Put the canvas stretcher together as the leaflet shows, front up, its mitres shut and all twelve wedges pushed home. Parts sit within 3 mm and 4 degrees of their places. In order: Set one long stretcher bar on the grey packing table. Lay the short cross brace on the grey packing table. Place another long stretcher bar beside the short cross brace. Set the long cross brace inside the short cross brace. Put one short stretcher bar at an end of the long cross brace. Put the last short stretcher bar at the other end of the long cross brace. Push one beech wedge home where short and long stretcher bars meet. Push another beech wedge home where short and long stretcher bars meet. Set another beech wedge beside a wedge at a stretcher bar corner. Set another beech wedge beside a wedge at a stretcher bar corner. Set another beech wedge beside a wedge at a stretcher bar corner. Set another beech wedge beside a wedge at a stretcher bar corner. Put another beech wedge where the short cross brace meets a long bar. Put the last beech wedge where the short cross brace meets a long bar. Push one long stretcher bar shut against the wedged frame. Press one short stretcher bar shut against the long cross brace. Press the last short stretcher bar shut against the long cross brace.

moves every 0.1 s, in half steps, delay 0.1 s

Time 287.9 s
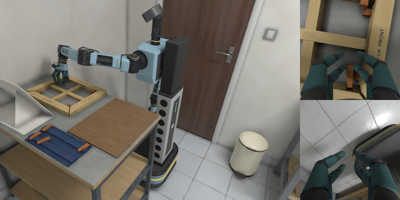C533 R530821671500600500543500410020t519482631i519518631m481518631r481482631e540692689 L354692585487593467407500537027t519522631i519478631m481484633r481516633e413628548

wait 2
L502498498
hold
L504496502
L507498509
L509498513
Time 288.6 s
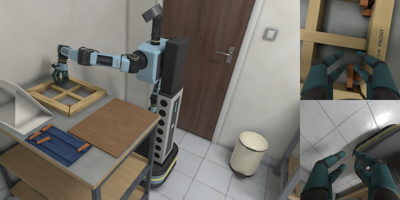C533 R530821671500600500543500410020t519482631i519518631m481518631r481482631e540692689 L354692585487594467407500538027t519522631i519478631m481483633r481516633e413628548

L510498515
hold
hold
hold
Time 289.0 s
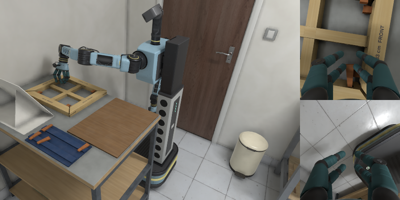C533 R530821671500600500543500410020t519482631i519518631m481518631r481482631e540692689 L356692588487594467407500538027t519522631i519478631m481483633r481516633e413628549

hold
L505500507
L509500511500498500500
L510500517
L510498517
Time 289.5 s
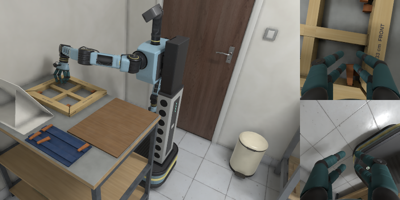C533 R530821671500600500543500410020t519482631i519518631m481518631r481482631e540692689 L356692589487594467407500537027t519522631i519478631m481483633r481516633e413628550

L509498513
hold
hold
hold
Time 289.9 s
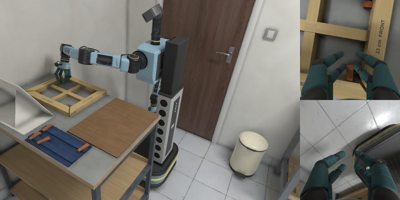C533 R530821671500600500543500410020t519482631i519518631m481518631r481482631e540692689 L357692591487594467407500537027t519522631i519478631m481484633r481516633e413628551

Lm500493500r500504500
Lm500489500r500507500
Lm500490499r500509500
Lm500489499r500506500
Lm500496499r500500499
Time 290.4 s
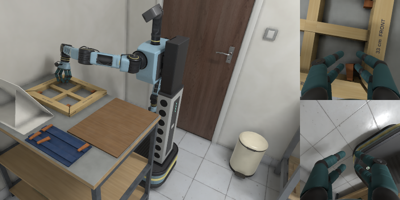C533 R530821671500600500543500410020t519482631i519518631m481518631r481482631e540692689 L357692591487594467407500537027t519522631i519478631m481476633r481521633e413628551

Lm500499499r500497499
Lm500502499
hold
Lr500499499
Lr500499499
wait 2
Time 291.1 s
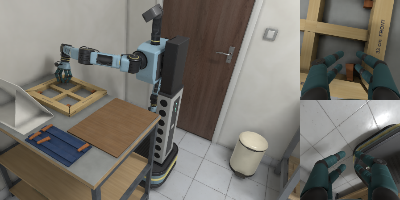C533 R530821671500600500543500410020t519482631i519518631m481518631r481482631e540692689 L357692591487594467407500537027t519522631i519478631m481473631r481520631e413628551

L499500490
L496502481
L497504472500506498500
L501502470502512496500e501494470
L511502471503518494500e502490464
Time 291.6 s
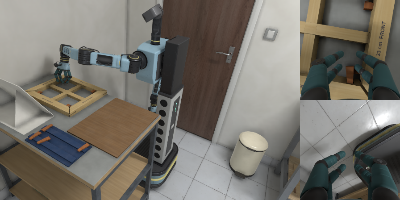C533 R530821671500600500543500410020t519482631i519518631m481518631r481482631e540692689 L357692589487594467407501537027t519522631i519478631m481473631r481520631e413628549

L519500476503522492500
L526500483503522492500
L525498491503518492500
L516498500503512494500
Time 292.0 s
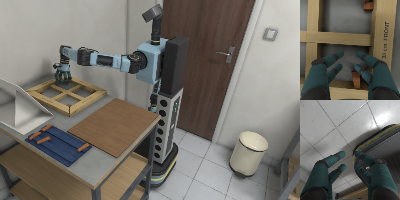C533 R530821671500600500543500410020t519482631i519518631m481518631r481482631e540692689 L359693585487595470413503549027t519522631i519478631m481473631r481520631e414626542

L505498507
L496498514
L494498515
L496496518
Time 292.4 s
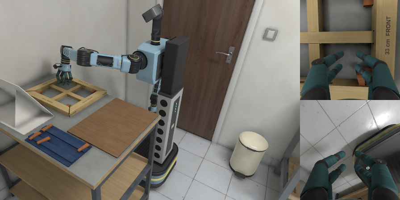C533 R530821671500600500543500410020t519482631i519518631m481518631r481482631e540692689 L360693585488595472415505552027t519522631i519478631m481473631r481520631e414627542

L498496518
L500496514
L505498513
hold
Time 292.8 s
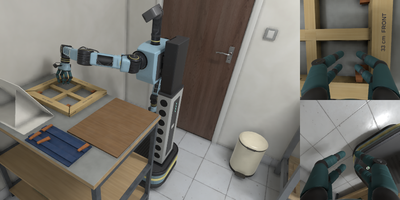C533 R530821671500600500543500410020t519482631i519518631m481518631r481482631e540692689 L359692589488595472415505552027t519522631i519478631m481473631r481520631e414627545

hold
L500498496
L497494492
L493478493
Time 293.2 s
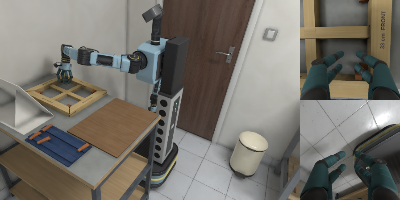C533 R530821671500600500543500410020t519482631i519518631m481518631r481482631e540692689 L360692589488595472415505552027t519522631i519478631m481473631r481520631e414627545

L488462499
L475458507
L464464512
L468478513
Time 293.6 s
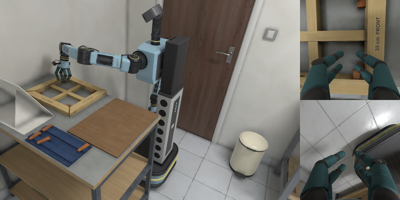C533 R530821671500600500543500410020t519482631i519518631m481518631r481482631e540692689 L357688589488595472415505552027t519522631i519478631m481473631r481520631e414625547

hold
L494496501
hold
hold
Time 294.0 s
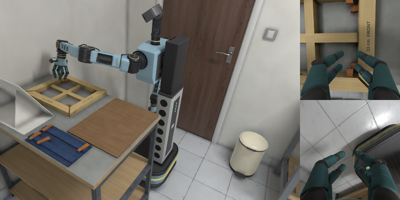C533 R530821671500600500543500410020t519482631i519518631m481518631r481482631e540692689 L353685591488595472415505552027t519522631i519478631m481473631r481520631e414626552

hold
L522494462500478502500m500505500r500502500
L544490424500454502500
L560488390500438502500
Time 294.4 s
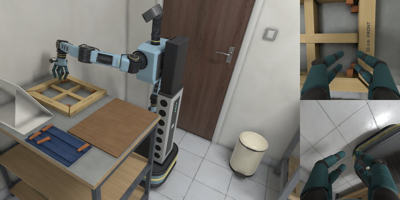C533 R530821671500600500543499410020t519482631i519518631m481518631r481482631e540692689 L354685588489595471412504547027t519522631i519478631m481475631r481520631e414625546

L568490379500430500500
L568492377500428500500
L570494379500428498500
L570496379500428498500
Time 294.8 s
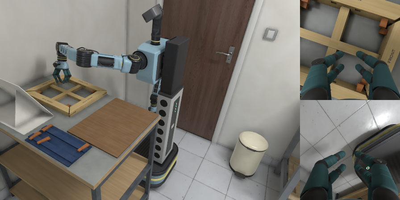C533 R530821671500600500543500410020t519482631i519518631m481518631r481482631e540692689 L365684569499595469401502511027t519522631i519478631m481478631r481521631e418624527

L570496377500428498500
L570496377500426498500
L570496377498426498500
L570498377498426498500
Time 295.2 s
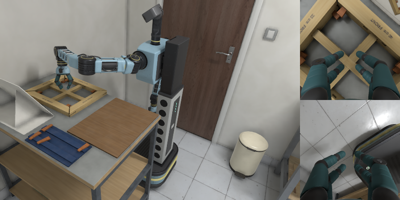C533 R530821671500600500543500410020t519482631i519518631m481518631r481482631e540692689 L376683549511596472404502471027t519522631i519478631m481478631r481521631e427628509

L570498377498428500500
L570500377498428500500
L570500377498428498500
L570500377498426498500
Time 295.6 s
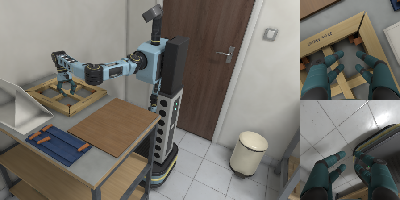C533 R530821671500600500543500410020t519482631i519518631m481518631r481482631e540692689 L388683530520596479423502436027t519522631i519478631m481478631r481521631e440634495

L570500377498426498500
L572500377498428500500
L572500377498428500500
L572502375498428498500e596512464
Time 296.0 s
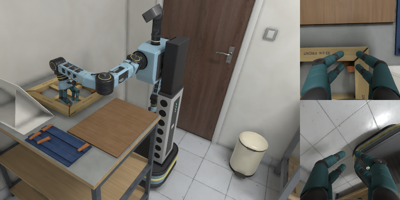C533 R530821671500600500543500410020t519482631i519518631m481518631r481482631e540692689 L397683512527596487451502413027t519522631i519478631m481478631r481521631e452639488

L572504377498428498500e594494470
L572504375498428498500e589478476
L572502377498428500500e587462479
L572502377496428500500e578448488
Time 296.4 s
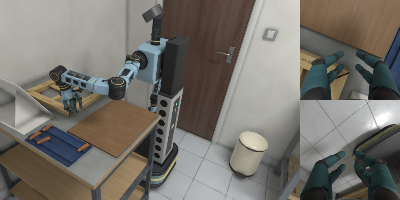C533 R530821671500600500543500410020t519482631i519518631m481518631r481482631e540692689 L410684490530595501495503400027t519522631i519478631m481478631r481521631e471638482

L572502377496428500500e567440493
L570504377496428500500e553436498
L570504377498430500500e540436502
L570504377498430500500
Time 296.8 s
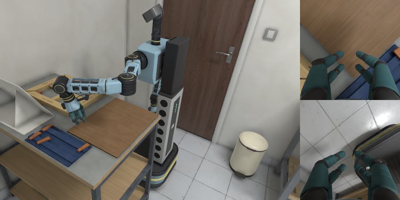C533 R530821671500600500543500410020t519482631i519518631m481518631r481482631e540692688 L422686470528595513535502406027t519522631i519478631m481478631r481521631e481628481

L570506379496430500500
L569510383496432500500
L564512392496436500500
L546510425498454500500
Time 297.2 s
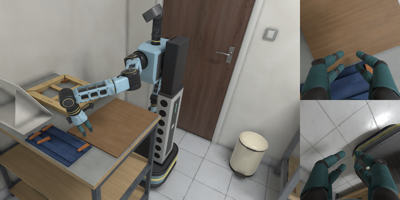C533 R530821671500600500543500410020t519482631i519518631m481518631r481482631e540692688 L433687451522595522568501427027t519522631i519478631m481478631r481521631e483626481

L527506459
hold
hold
hold
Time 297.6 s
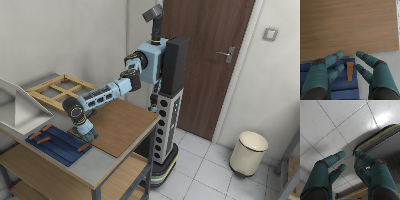C533 R530821671500600500543500410020t519482631i519518631m481518631r481482631e540692688 L437688443518595525579501439027t519522631i519478631m481478631r481521631e483627481

hold
hold
L500498504
L497498506
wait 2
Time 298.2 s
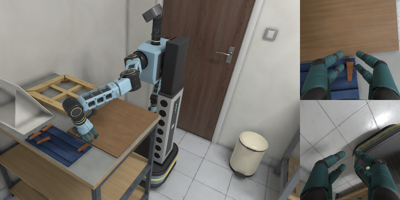C533 R530821671500600500543500410020t519482631i519518631m481518631r481482631e540692688 L437688443518595524579501439027t519522631i519478631m481478631r481521631e483627481

hold
hold
L504504502500502498500
L504510502
L504520500
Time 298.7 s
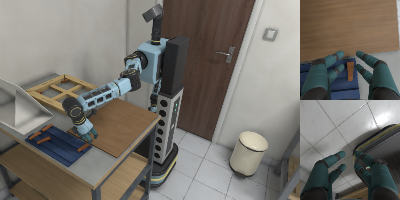C533 R530821671500600500543500410020t519482631i519518631m481518631r481482631e540692688 L437688444519595524579500438027t519522631i519478631m481478631r481521631e483627481

L502526500
L502526500498500500500
L502524502
L502514502
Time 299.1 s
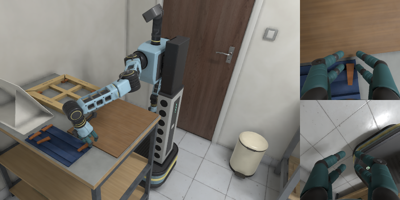C533 R530821671500600500543500410020t519482631i519518631m481518631r481482631e540692688 L437693444520595524578500438027t519522631i519478631m481478631r481521631e482628481

hold
hold
hold
Lm500508500r500492500
Lm500511499r500489499
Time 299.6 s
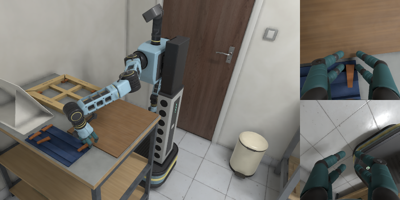C533 R530821671500600500543500410020t519482631i519518631m481518631r481482631e540692688 L437694444520595524578499438027t519522631i519478631m481478631r481521631e482628481

Lm500511499r500489499
Lm500512498r500488498
Lm500513498r500487498
Lm500513497r500487497
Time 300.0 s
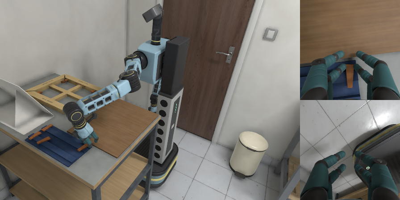C533 R530821671500600500543500410020t519482631i519518631m481518631r481482631e540692688 L437694444520595524578499438027t519522631i519478631m481483632r481516632e482628481

hold
hold
hold
L502484502e502504498
L499470508500504500500
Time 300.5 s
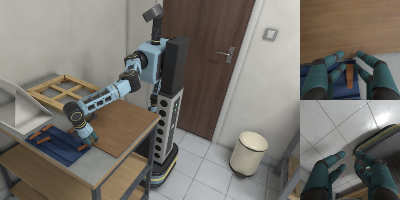C533 R530821671500600500543500410020t519482631i519518631m481518631r481482631e540692688 L437694444520595524578499438027t519522631i519478631m481483633r481516633e482628481

L486464541500528500500
L469468579500554498500
L458474610502574498500
L452480624502582498500e504484502
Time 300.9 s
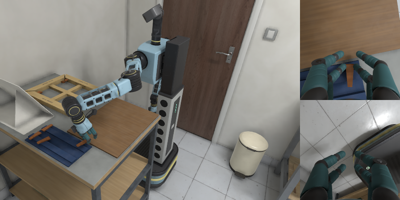C533 R530821671500600500543500410020t519482631i519518631m481518631r481482631e540692689 L434689451524595520566499425027t519522631i519478631m481483633r481516633e484625482

L452482626502586498500e494492501
L452484628502588498500e482496500
L452486628502588498500e468484502
L452486628502588498500e459480504
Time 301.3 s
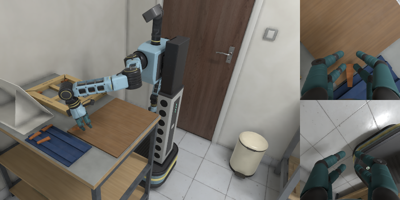C533 R530821671500600500543500410020t519482631i519518631m481518631r481482631e540692689 L426686470531595506524498403027t519522631i519478631m481483633r481516633e482623482

L454488630502586498500
L454490630502586498500
L454492628502586498500
L454492628502586498500
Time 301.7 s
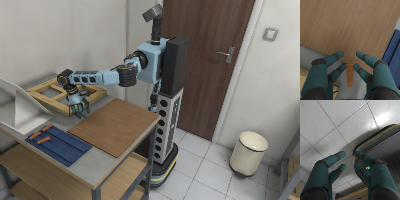C533 R530821671500600500543500410020t519482631i519518631m481518631r481482631e540692688 L418684491531594490475499403027t519522631i519478631m481483633r481516633e474622483

L456492626502586498500
L456492628502586498500
L456494626502586498500
L456498626502586500500
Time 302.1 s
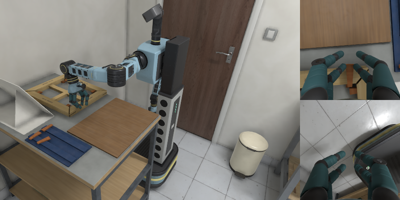C533 R530821671500600500543500410020t519482631i519518631m481518631r481482631e540692688 L411683508526594478437499423027t519522631i519478631m481483633r481516633e463624484

L456502626500586500500
L456504624500586500500
L458506624500586500500
L458508624500586500500
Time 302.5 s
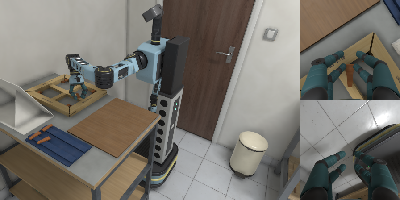C533 R530821671500600500543500410020t519482631i519518631m481518631r481482631e540692688 L402684531511594467405500468027t519522631i519478631m481483633r481516633e444632493

L458510624502588502500
L457512622502586502500e426534570
L457518618500584502500
L460526608500578502500
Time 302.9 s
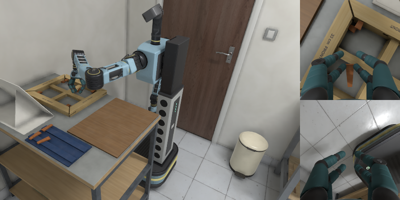C533 R530821671500600500543500410020t519482631i519518631m481518631r481482631e540692688 L395685549497594466401501510027t519522631i519478631m481483633r481516633e433638501

L474536576500556502500
L487540541
L496530514
hold
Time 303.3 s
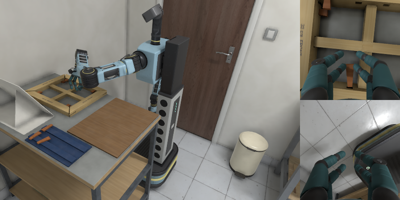C533 R530821671500600500543500410020t519482631i519518631m481518631r481482631e540692689 L389691563485594468410501545027t519522631i519478631m481483633r481516633e426642510

L502506498
hold
hold
hold
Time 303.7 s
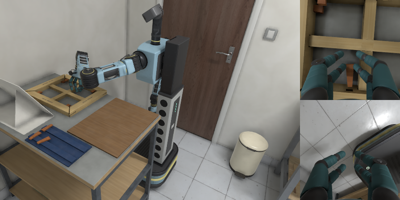C533 R530821671500600500543500410020t519482631i519518631m481518631r481482631e540692689 L389693563484594469411500545027t519522631i519478631m481483633r481516633e426642510

hold
hold
L502498498
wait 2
Le498490502
Le498478498
Le496466500
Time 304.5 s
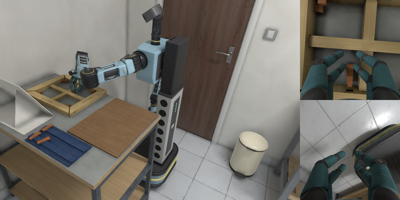C533 R530821671500600500543500410020t519482631i519518631m481518631r481482631e540692688 L389693563484594469411500545027t519522631i519478631m481483633r481516633e426641509

Le496460500
Re498500500 Le498456502
Re498500502 Le498454502
Le500454502
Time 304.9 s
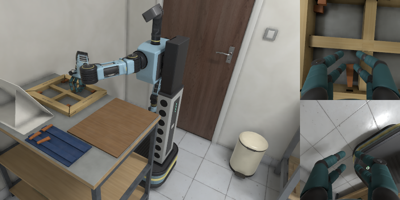C533 R530821671500600500543500410020t519482631i519518631m481518631r481482631e540692688 L389693563484594469411500545027t519522631i519478631m481483633r481516633e426634510

Le500452504
Le499450508
Le499448512
Le500442514
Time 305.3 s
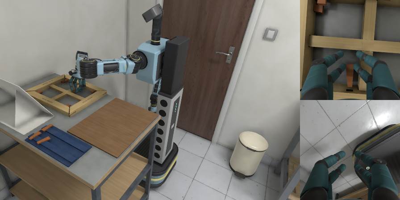C533 R530821671500600500543500410020t519482631i519518631m481518631r481482631e540692689 L389693563484594469411500545027t519522631i519478631m481483633r481516633e426626511

Le502440514
hold
hold
hold
